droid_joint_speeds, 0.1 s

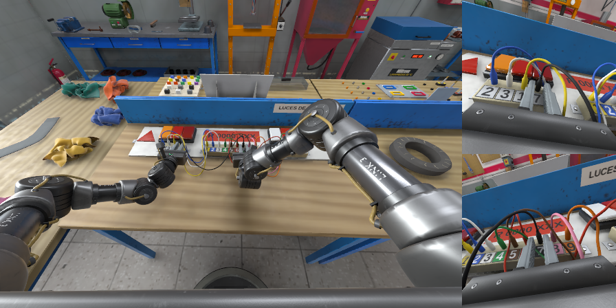R joints 86 -1 -139 89 -32 -81 -9, 661 -64 60, 97 3 -22, 3 -100 1, 17. L joints 56 38 -105 93 47 -44 -117, 680 237 59, 97 -8 -21, -9 -100 0, 17. Torso joints 746. Base. Head 0 49. Camera 129 0 620, 66 -1 -75, -1 -100 0

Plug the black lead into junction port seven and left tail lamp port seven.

[0.21, 0.45, 0.55, 0.97, -0.68, 0.24, -0.51, 0.84, 0.12, 0.29, -0.14, 0.58, -0.12, -0.18, -0.28, 0.84, 0.007, 0.000, 0.000, 0.00, 0.00, 0.00]
